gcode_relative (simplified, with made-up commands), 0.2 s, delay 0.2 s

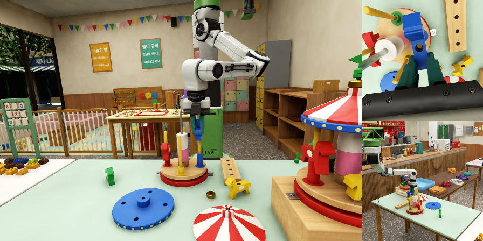R 763 -42 197, -14 0 -99, 1 100 0, 21. Base. Camera 1475 7 382, -97 -15 -20, -15 99 -5

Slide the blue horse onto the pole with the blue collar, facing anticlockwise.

G91 G1 X0.2 Y-0.2 Z-30.4 A0.0 B0.0 C0.0 S0.0
